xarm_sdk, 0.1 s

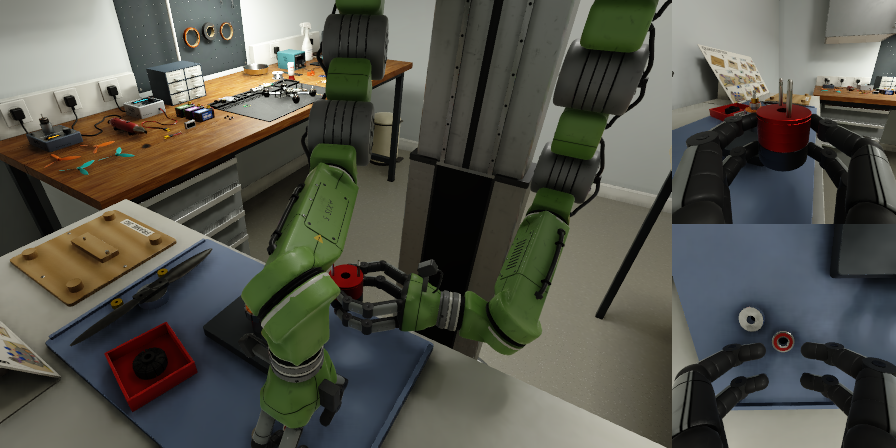R 575 20 27, 0 0 -100, -100 -2 0, 34, tips 19 -25 131, 18 25 131, -18 25 130, -18 -25 130. L 369 -42 90, 29 -96 0, -96 -29 0, 50, tips 19 32 146, 18 -34 146, -18 -34 146, -18 33 145. Base. Camera 784 212 549, -69 -46 -56, -56 83 0
right.set_servo_cartesian([575.5, 19.7, 27.4, -180.0, 0.0, -89.0])
right.set_gripper_position(229)
right.move_thumb(18.6, -25.3, 131.2)
right.move_index(18.4, 24.7, 130.5)
right.move_middle(-18.4, 24.9, 130.4)
right.move_ring(-18.4, -24.9, 130.4)
left.set_servo_cartesian([368.5, -42.0, 89.9, -162.8, -89.9, -90.2])
left.set_gripper_position(336)
left.move_thumb(18.8, 32.3, 145.7)
left.move_index(18.4, -33.6, 145.7)
left.move_middle(-18.4, -33.7, 145.9)
left.move_ring(-18.4, 32.7, 145.4)
base.move(0.0, 0.0, 0.0)

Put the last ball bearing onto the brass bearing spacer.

right.set_servo_cartesian([576.4, 18.9, 15.4, -180.0, -0.1, -88.8])
right.move_thumb(18.6, -25.2, 131.2)
right.move_index(18.4, 24.7, 130.6)
right.move_middle(-18.4, 24.4, 131.0)
right.move_ring(-18.4, -25.2, 131.0)
left.set_servo_cartesian([368.7, -41.9, 90.2, -165.4, -89.9, -87.6])
left.set_gripper_position(239)
left.move_thumb(17.9, -9.2, 126.0)
left.move_index(18.4, 22.2, 115.4)
left.move_middle(-18.4, 22.1, 116.0)
left.move_ring(-18.4, -22.4, 113.8)
